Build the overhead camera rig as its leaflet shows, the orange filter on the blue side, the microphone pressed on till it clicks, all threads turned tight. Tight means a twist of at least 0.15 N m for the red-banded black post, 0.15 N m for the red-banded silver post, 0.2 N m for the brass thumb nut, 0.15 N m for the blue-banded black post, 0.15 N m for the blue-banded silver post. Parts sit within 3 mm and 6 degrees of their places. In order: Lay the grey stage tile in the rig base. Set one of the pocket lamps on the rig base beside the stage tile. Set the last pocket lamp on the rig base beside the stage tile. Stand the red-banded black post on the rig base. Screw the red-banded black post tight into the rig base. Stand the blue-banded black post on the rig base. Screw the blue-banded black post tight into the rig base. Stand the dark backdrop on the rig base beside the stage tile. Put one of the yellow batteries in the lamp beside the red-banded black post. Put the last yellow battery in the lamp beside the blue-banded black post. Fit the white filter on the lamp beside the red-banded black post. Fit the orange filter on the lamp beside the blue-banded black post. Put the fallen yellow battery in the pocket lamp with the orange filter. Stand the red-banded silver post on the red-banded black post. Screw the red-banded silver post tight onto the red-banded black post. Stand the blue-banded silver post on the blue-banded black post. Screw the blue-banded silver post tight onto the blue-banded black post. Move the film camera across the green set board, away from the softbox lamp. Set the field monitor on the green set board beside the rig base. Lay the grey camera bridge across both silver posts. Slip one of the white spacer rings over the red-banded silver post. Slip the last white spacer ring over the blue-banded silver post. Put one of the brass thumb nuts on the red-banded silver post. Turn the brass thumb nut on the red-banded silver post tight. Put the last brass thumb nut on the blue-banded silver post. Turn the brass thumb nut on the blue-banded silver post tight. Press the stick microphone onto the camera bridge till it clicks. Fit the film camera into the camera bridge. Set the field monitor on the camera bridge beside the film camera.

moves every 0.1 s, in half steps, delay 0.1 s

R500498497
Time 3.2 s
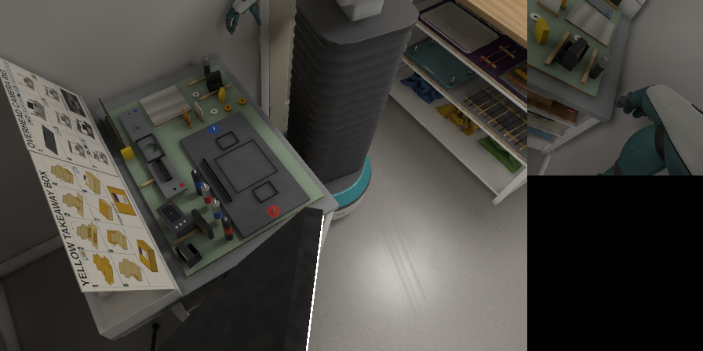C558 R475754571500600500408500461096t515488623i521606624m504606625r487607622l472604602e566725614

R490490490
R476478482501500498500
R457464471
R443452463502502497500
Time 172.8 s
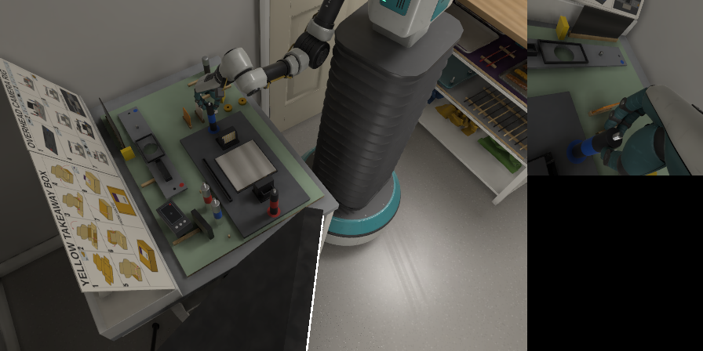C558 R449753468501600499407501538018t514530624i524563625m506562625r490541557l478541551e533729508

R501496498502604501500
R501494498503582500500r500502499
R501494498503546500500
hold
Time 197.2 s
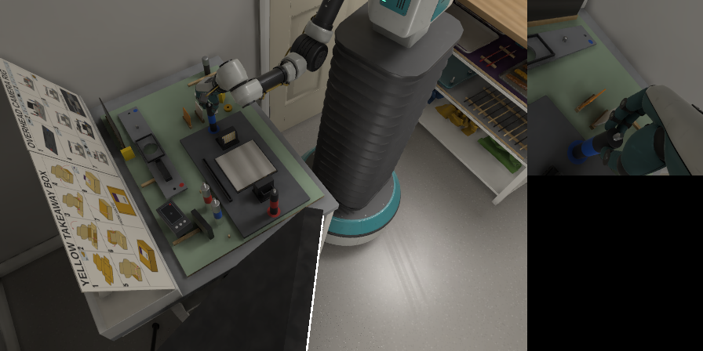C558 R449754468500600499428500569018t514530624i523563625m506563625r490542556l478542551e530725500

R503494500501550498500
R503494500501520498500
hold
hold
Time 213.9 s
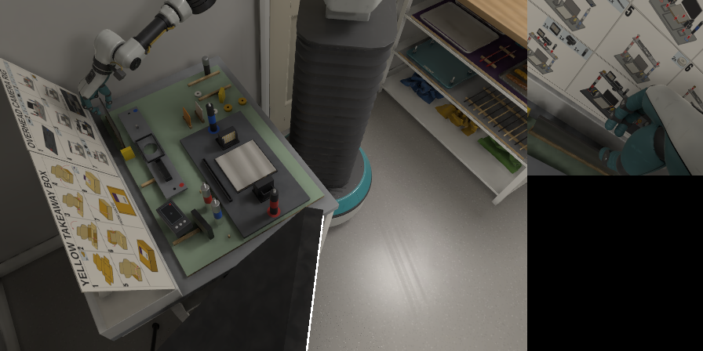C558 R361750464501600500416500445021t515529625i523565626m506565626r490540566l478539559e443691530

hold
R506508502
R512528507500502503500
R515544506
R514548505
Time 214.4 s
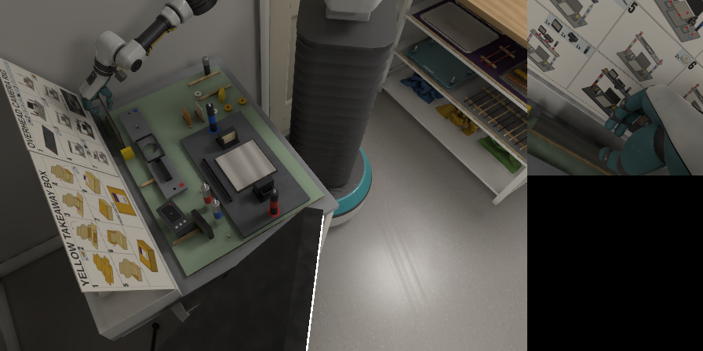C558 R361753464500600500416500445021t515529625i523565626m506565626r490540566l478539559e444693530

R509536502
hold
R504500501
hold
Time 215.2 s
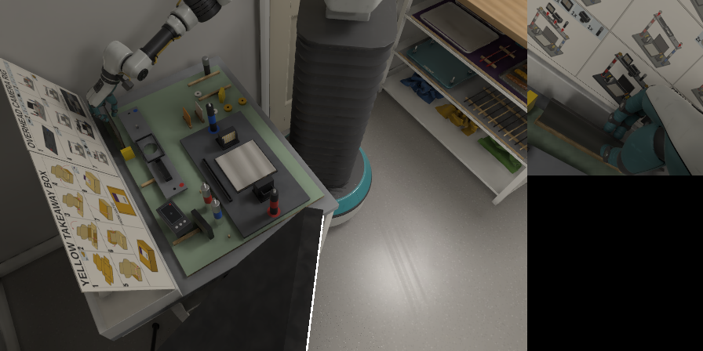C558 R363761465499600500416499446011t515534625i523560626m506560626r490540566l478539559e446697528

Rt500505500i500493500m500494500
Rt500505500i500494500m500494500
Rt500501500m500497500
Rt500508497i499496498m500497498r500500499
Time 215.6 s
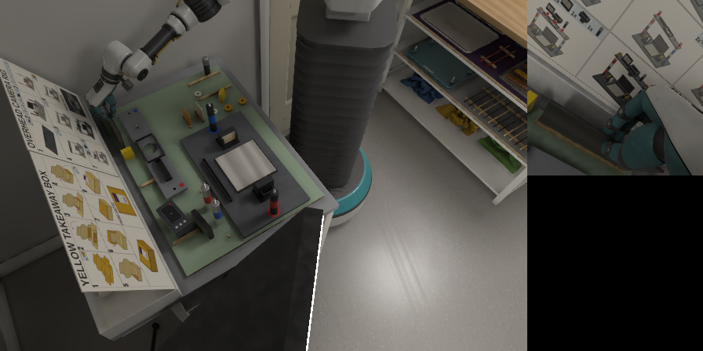C558 R363760465499600500416499446002t515537625i524553626m506554626r490540566l478539559e446697528

Rt501516493i498493496m500494495r500500497l501500497
Rt502522490i498491495m500492494
Rt502520491m499492495r500500497
Rt502520492i497489496m499491496r500500497l501501498
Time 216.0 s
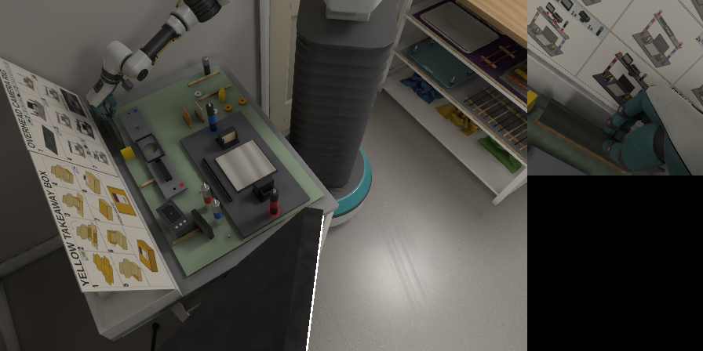C558 R363761465499600500416500446000t515539623i524553625m507553624r490540564l479539557e446697528

Rt502519493r500500497l501501498
Rr500500497l500501498
hold
Rt502520492i498489495r500501497l500500498
hold
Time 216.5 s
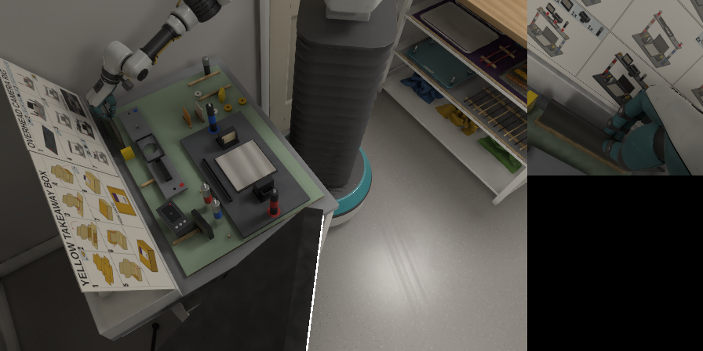C558 R363761465499600500416499446000t515539624i523553626m507553625r490540560l479540554e446697528

R505494504r500501498l500501498
hold
R506492502r499501498l500501499
hold
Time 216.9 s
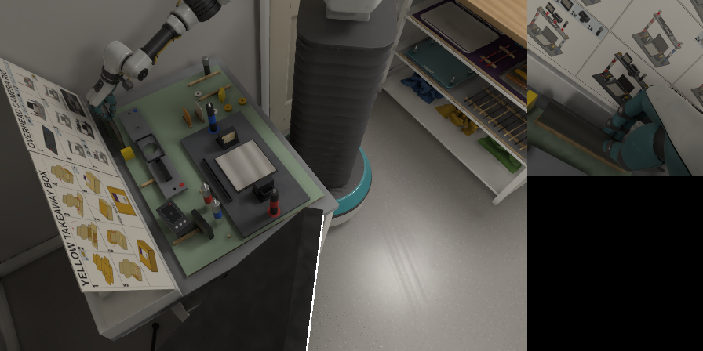C558 R363760465499600500416499446000t515539624i524553625m507553625r490541557l478541552e446697529

hold
Rt503520492r500502499
R504492501
R504470501
R507444500
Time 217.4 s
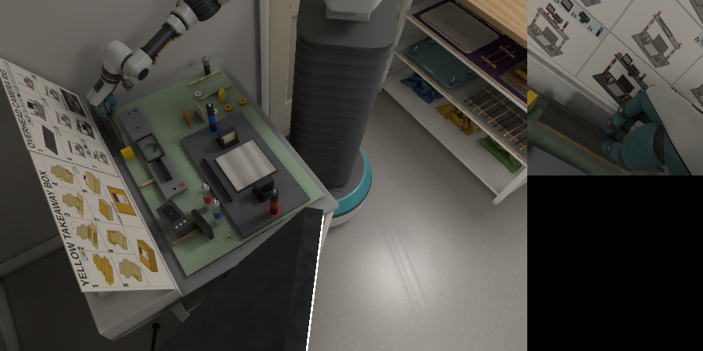C558 R363760465499600500416499446000t516539624i524553625m507553625r490543556l478542551e446697529

R523422492
R547420480
R576440462
R596468451
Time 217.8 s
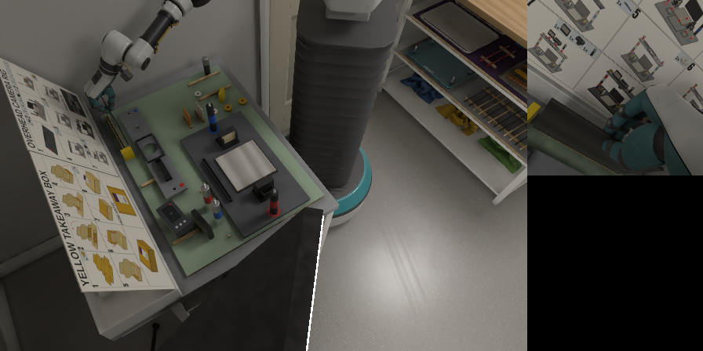C558 R367748463499600500416499446000t516539624i524553625m507553625r490543556l478542551e441687537

R606486444
R606490444
R604492443
R604492443
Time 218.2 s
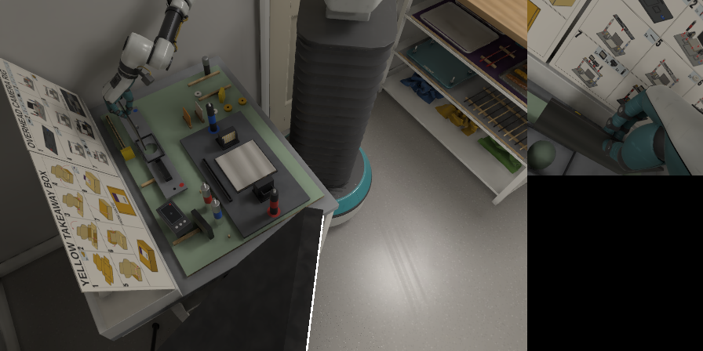C558 R386744452499600500416499446000t516539624i524553625m507553625r490543556l478542551e441687540

R604492443
R604492443
R604492443
R604492443
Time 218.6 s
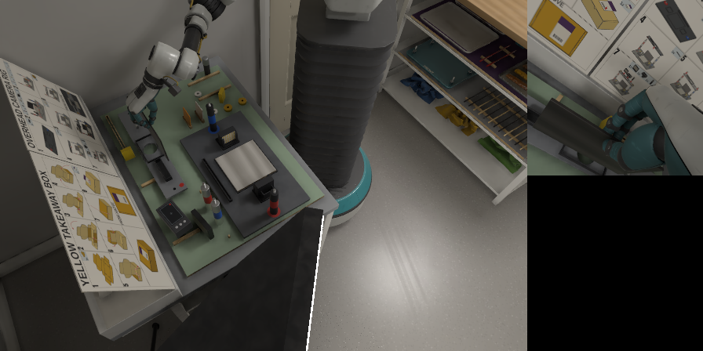C558 R407743441499600500416499446000t516539624i524553625m507553625r490543556l478542551e451704533

R603492442
R603494442
R603494445
R603492445
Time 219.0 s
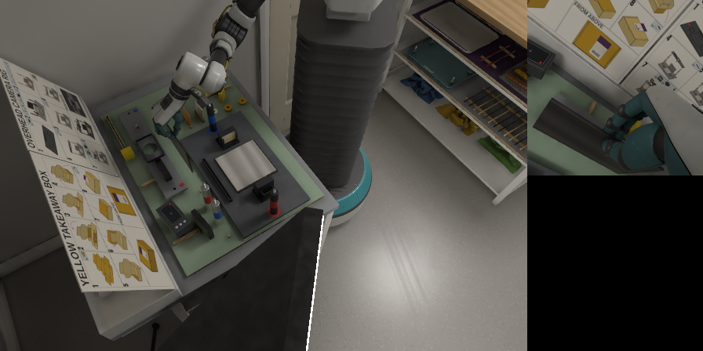C558 R427742430499600500416499446000t516539624i524553625m507553625r490543556l478542551e469720517

R603492445
R597492447
R582494456
R564494468
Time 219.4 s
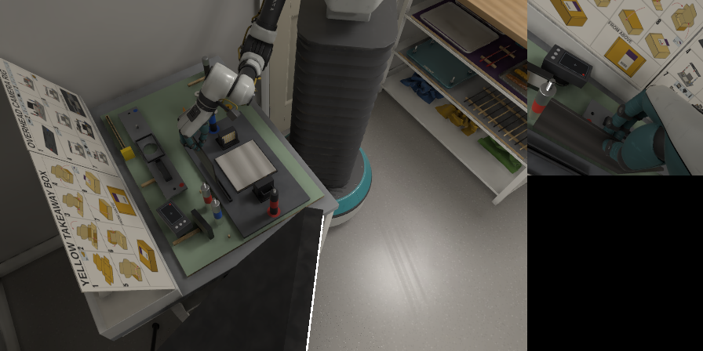C558 R447741419499600500416499446000t516539624i524553625m507553625r490543556l478542551e490727501

R536494482
R514496495
R502496501500500500500
hold
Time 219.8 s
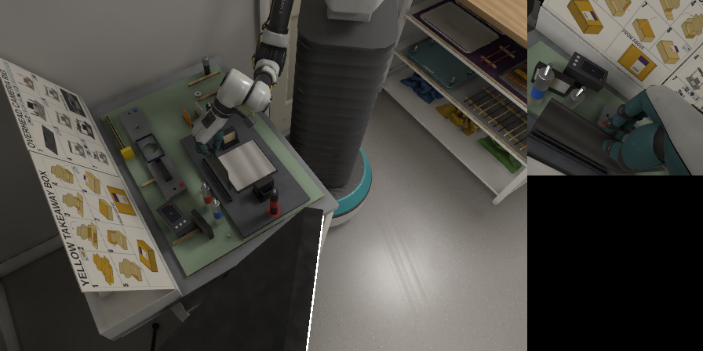C558 R456741414499600500416499446000t516539624i524553625m507553625r490543556l478542551e499727496

hold
hold
R503506502
R502518501
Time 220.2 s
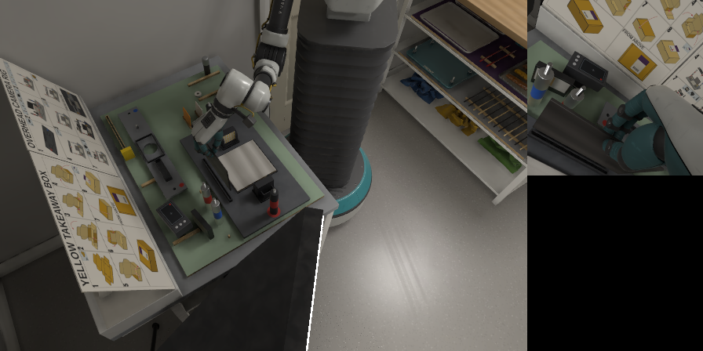C558 R456741414499600501416500446000t516539624i524553625m507553625r490543556l478542551e499727496

R500526503502502501500
R500524503
R500524503
R502524501499500502500
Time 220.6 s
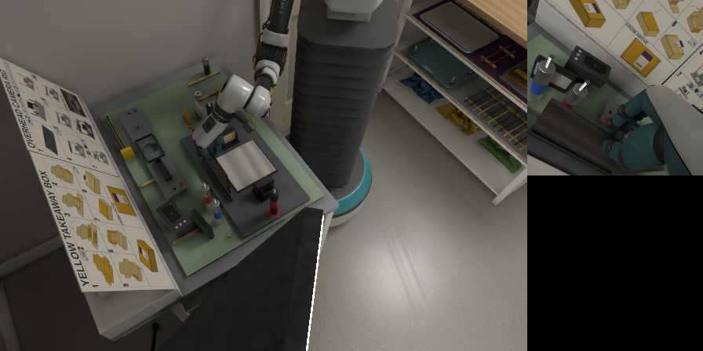C558 R455746414499600501416500446000t516539624i524553625m507553625r490543556l478542551e500728497

R502524501
R502520501
R500510503
hold
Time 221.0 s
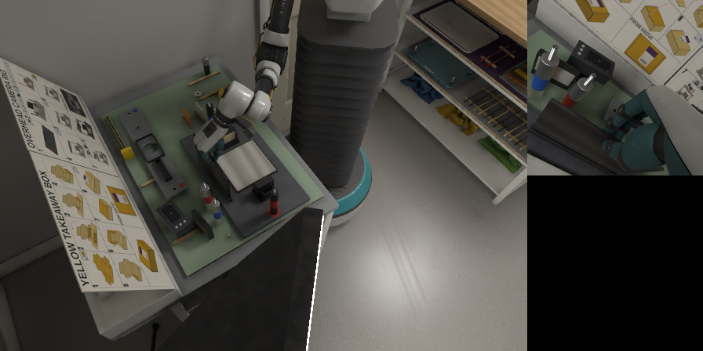C558 R455751414498600501416499446000t516539624i524553625m507553625r490543556l478542551e501729499

R502496501
hold
hold
hold
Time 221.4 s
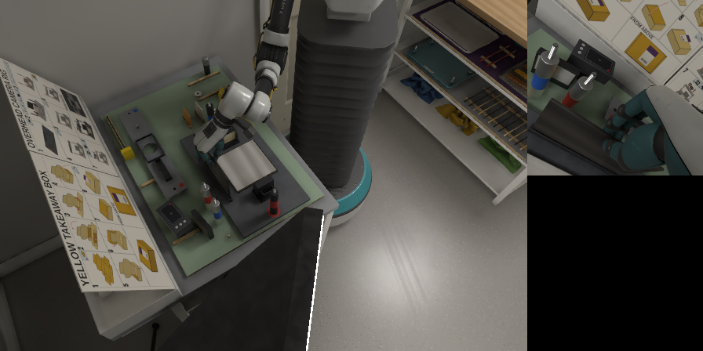C558 R455752414498600501416499446000t516539624i524553625m507553625r490543556l478542551e501729499

hold
R502496501t504520492i498490496m498490495
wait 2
R502496501502502501500
R503496500502500504500m500492496
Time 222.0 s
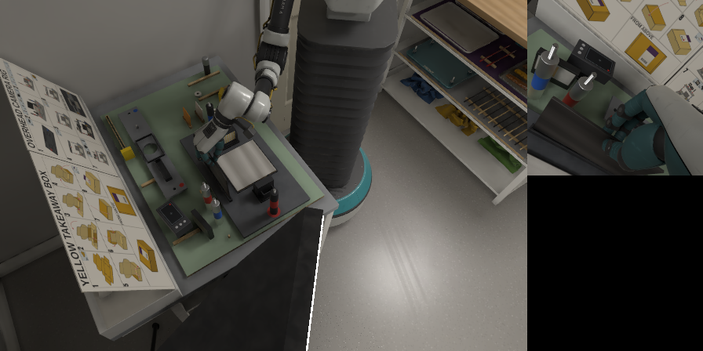C558 R455752414498600501416499446000t516539624i524553626m505553625r490543556l478542551e501729499

R506494499504500505500
R506494499504500505500
R503496500505500504500
R502500501
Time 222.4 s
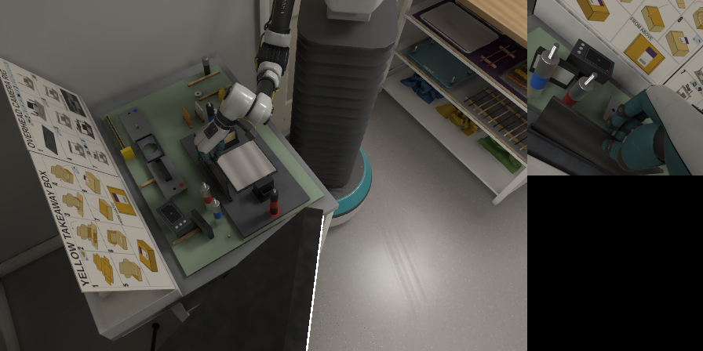C558 R455751414496600503415498447000t516539624i525553626m505553625r490543556l478542551e502729498

R502502501
R503504502
R504504501
R504504501
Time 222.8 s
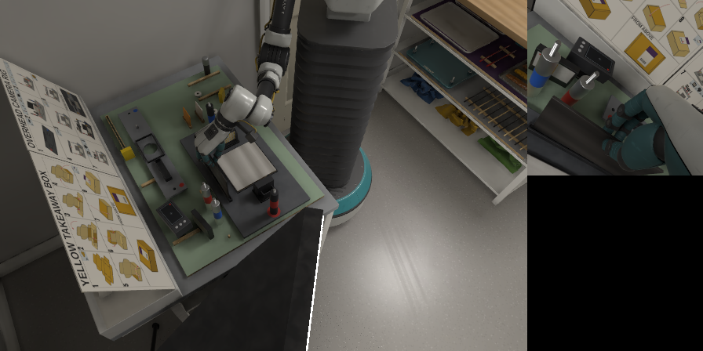C558 R455752414495600505416498447000t516539624i525553626m505553625r490543556l478542551e502729497

R504502498
R505500496
R505500496498500499500
R502496501500500500500
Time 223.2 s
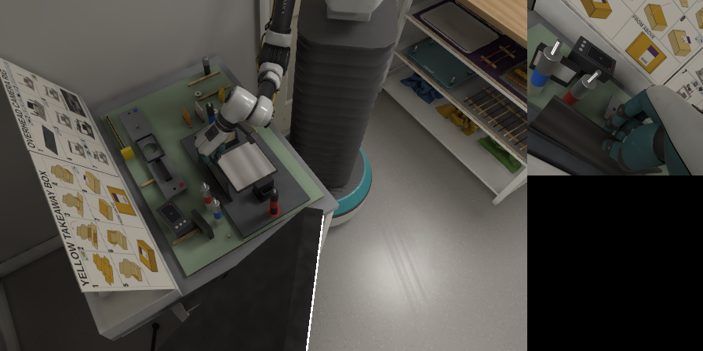C558 R455753413495600504415498447000t516540624i524553626m505553625r490543556l478542551e503729497

hold
Rt503519491i497489495
hold
hold
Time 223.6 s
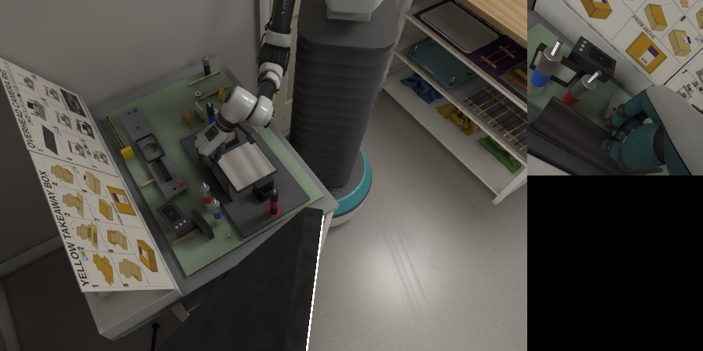C558 R455753413495600504415498447000t516540624i525553626m505553625r490543556l478542551e503729497

hold
hold
R503498502497500500500
R502504504494498501500
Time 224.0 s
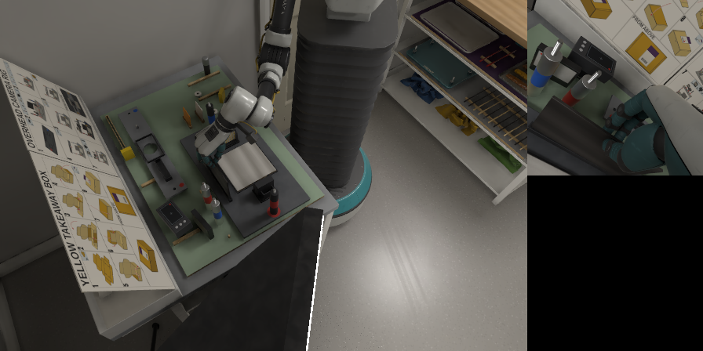C558 R455753413495600504415498447000t516539623i525553625m505553625r490543556l478542551e503729497

R501506506494496501500
R501508506494496501500
R501512506t502519493
R502496501
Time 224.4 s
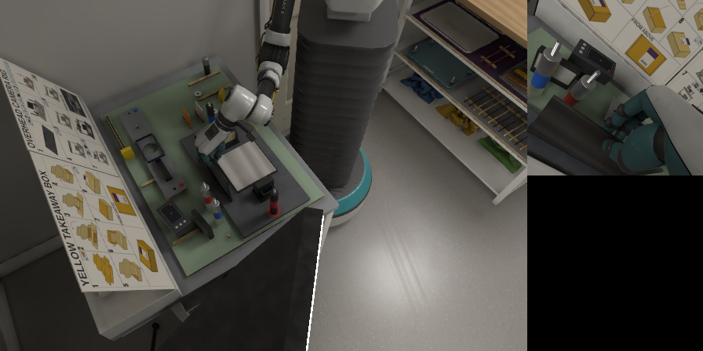C558 R455754414494600500417495445000t516540623i525553625m505553625r490543556l478542551e502730500

R503496502
R502498501
hold
Ri496488495m501491495
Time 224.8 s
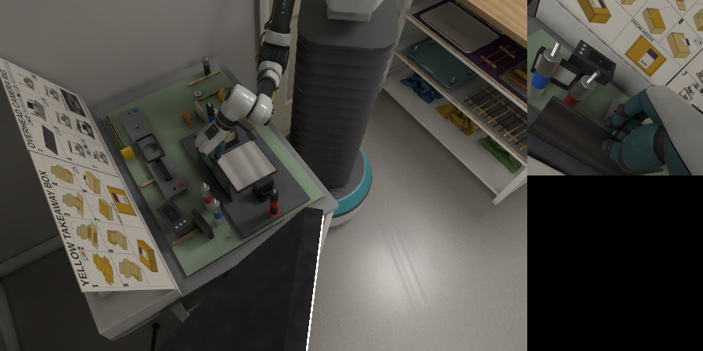C558 R455753414494600500417495445000t516539624i525553625m505553625r490543556l478542551e502730500

hold
hold
R502496504
R502492504
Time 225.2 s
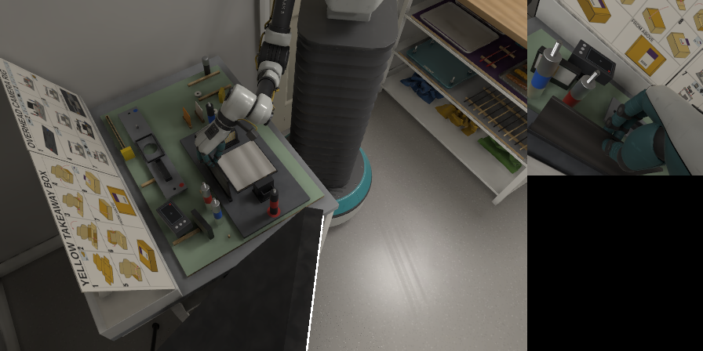C558 R455753414494600500417495445000t516539624i524553625m507553625r490543556l478542551e502730500

R500488503
R502486501
R503488500
hold
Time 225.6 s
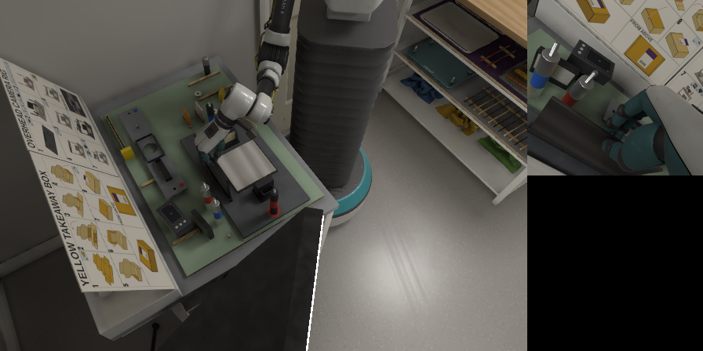C558 R455752414494600500417495445000t516539624i524553625m508553625r490543556l478542551e502730500

hold
hold
hold
R503494502498500503500
R503494502496500505500
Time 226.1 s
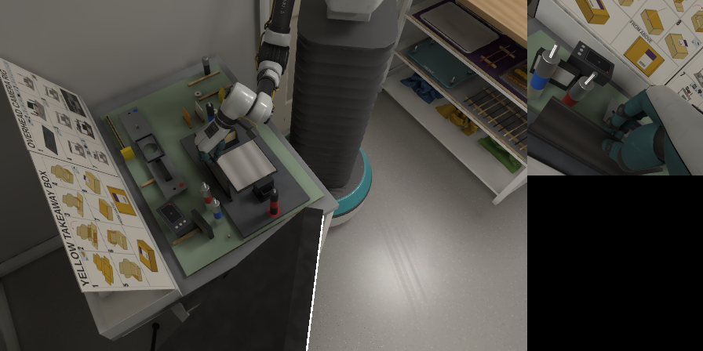C558 R455752414494600500417495445000t516539624i524553625m508553625r490543556l478542551e502730500

R503494502496500505500
R503494502498500503500
hold
R503496502499500502500
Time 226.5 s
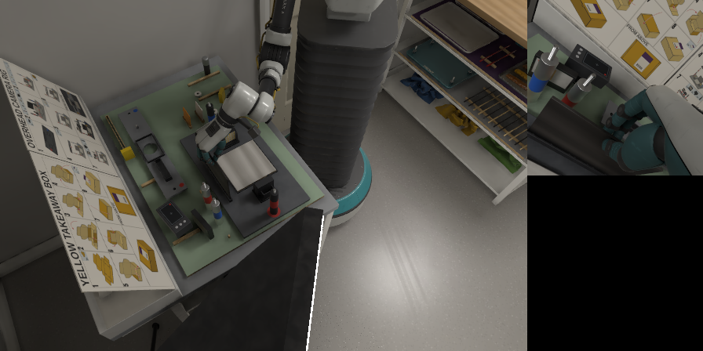C558 R455751414491600498417492445000t516539624i524553625m508553625r490543556l478542551e503730501

hold
hold
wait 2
R503494500503500502500
R504494498505500504500
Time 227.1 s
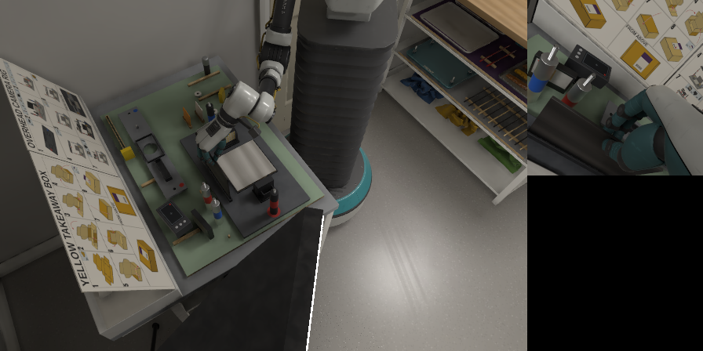C558 R455751414491600498417491445000t516539624i524553625m508553625r490543556l478542551e503731501

R504494498505500504500
R504496501505500504500
R503500500
R502502501
